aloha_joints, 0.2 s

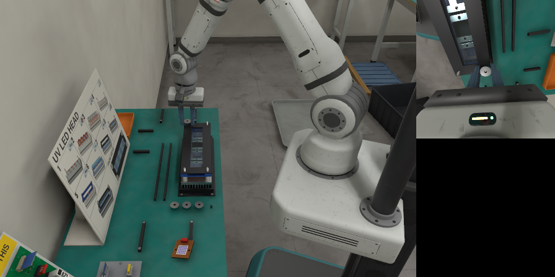R joints 12 34 117 -1 29 61, 518 -100 895, 0 0 -100, 95 30 0, 24. Torso joints 541. Base. Camera 86 811 1600, 29 -74 -61, -93 -36 -1
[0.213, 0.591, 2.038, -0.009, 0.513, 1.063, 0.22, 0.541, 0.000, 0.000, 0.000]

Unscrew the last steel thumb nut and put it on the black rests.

[0.212, 0.593, 2.032, -0.010, 0.522, 0.532, 0.00, 0.541, 0.000, 0.000, 0.000]
